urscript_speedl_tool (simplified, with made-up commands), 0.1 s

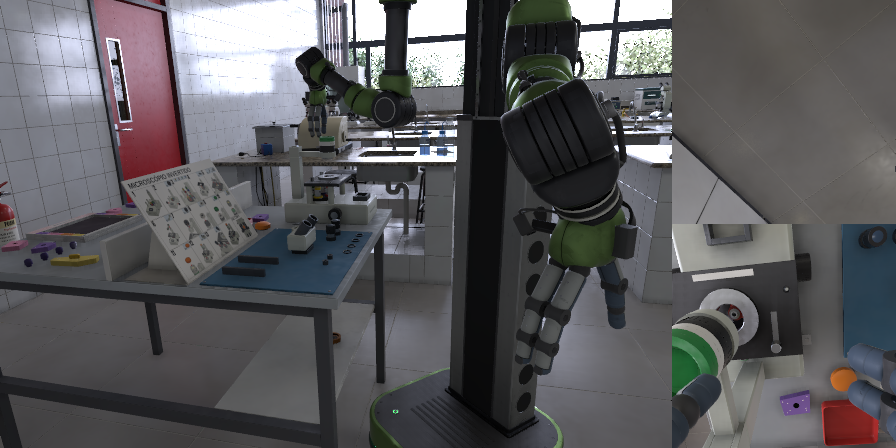R -61 111 1609, -2 100 4, -28 3 -96, 73, tips 0 -46 146, 12 45 146, -12 45 146. L 256 263 449, 0 100 0, 87 0 50, 126, tips 0 75 145, 12 -74 147, -12 -74 147. Base. Camera 438, -1 27 96, 100 4 0

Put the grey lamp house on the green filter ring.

right: speedl(in_tool([0.029, 0.210, 0.121, 0.03, -0.08, 0.48]), a=5)
right: rq_move(106)
right: set_thumb([0.000, 0.000, 0.000])
right: set_index([0.000, 0.000, 0.000])
right: set_middle([0.000, 0.000, 0.000])
left: speedl(in_tool([0.000, 0.000, 0.000, 0.00, 0.00, 0.00]), a=5)
left: rq_move(0)
left: set_thumb([0.000, 0.000, 0.000])
left: set_index([0.000, 0.000, 0.000])
left: set_middle([0.000, 0.000, 0.000])
set_base([0.000, 0.000, 0.00])
